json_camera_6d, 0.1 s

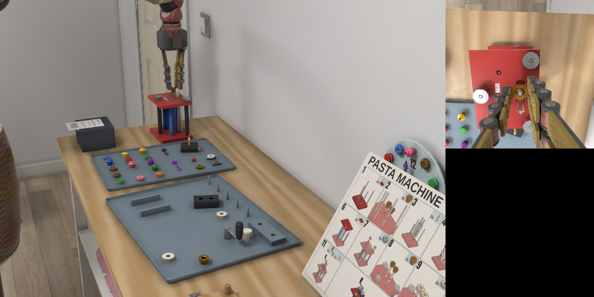R -166 -221 2076, 1 93 37, 90 -17 41, 21. Base. Camera 745, -1 -93 -37
{"arm": {"position": [-0.166, -0.221, 2.076], "rotation": [-0.444, -0.328, 0.834, 0.896, -0.169, 0.411], "gripper": 0.021}, "base": [0.000, 0.000, 0.000]}

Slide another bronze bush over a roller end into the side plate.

{"arm": {"position": [-0.165, -0.216, 2.078], "rotation": [-0.444, -0.329, 0.834, 0.896, -0.170, 0.410], "gripper": 0.018}, "base": [0.000, 0.000, 0.000]}
